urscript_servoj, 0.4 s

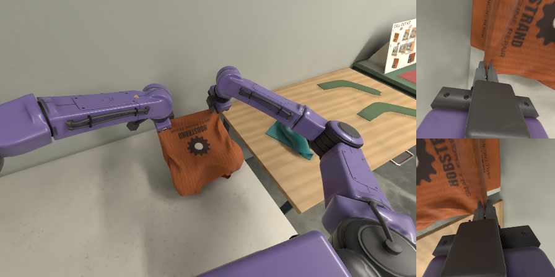R joints 75 44 113 91 -89 -94 -27, 647 -209 185, 47 7 -88, 87 13 48, 8. L joints 118 8 57 83 -67 -72 12, 614 16 187, 48 7 -88, -87 -13 -48, 8. Torso joints 736. Base. Head -17 50. Camera 124 -23 648, 62 -19 -76, -30 -96 0
servoj([1.3078, 0.7734, 1.9675, 1.5940, -1.5511, -1.6416, -0.4689]) # right
rq_move(233) # right
servoj([2.0597, 0.1480, 1.0014, 1.4478, -1.1768, -1.2609, 0.2073]) # left
rq_move(234) # left
set_torso([0.736])
set_base([0.000, 0.000, 0.0000])
set_head([-0.3011, 0.8698])

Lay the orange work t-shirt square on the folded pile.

servoj([1.3109, 0.7286, 1.9556, 1.5157, -1.5746, -1.6077, -0.5117]) # right
rq_move(234) # right
servoj([2.0256, 0.1333, 0.9942, 1.3841, -1.1829, -1.2441, 0.1650]) # left
rq_move(235) # left
set_base([0.000, 0.000, 0.0001])
